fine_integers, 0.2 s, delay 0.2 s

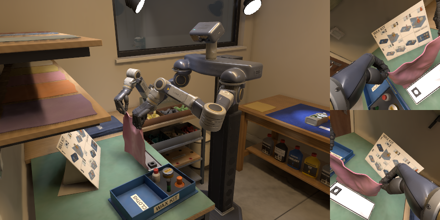R 494 -221 1090, -2 21 -98, 100 7 0, 0, tips 15 42 125, 25 47 125, 6 48 126, -10 43 56, -22 42 51. L 502 9 1090, -2 -12 -99, -98 20 0, 0, tips 15 -48 121, 23 -55 126, 6 -52 125, -10 -43 56, -22 -42 51. Base. Camera 955 988 1576, -49 -80 -35, -85 53 -3
49426,-22071,108990,-20273,-21781,-2146,0,1505,4168,12462,2457,4687,12452,649,4816,12605,-1015,4268,5582,-2186,4168,5110,50198,884,109014,19340,-23570,1194,0,1525,-4838,12142,2336,-5488,12567,570,-5224,12530,-983,-4338,5622,-2227,-4212,5082,0,0,0

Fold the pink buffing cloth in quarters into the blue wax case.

49042,-22043,108928,-20447,-21624,-2175,0,1805,6769,11273,1906,3482,11892,429,3417,11797,-1064,4227,5601,-2128,4097,5137,49763,972,108883,20128,-22757,1327,0,1835,-6462,11386,2070,-4129,11981,533,-4100,11825,-990,-4351,5611,-2198,-4215,5073,-1,-1,0
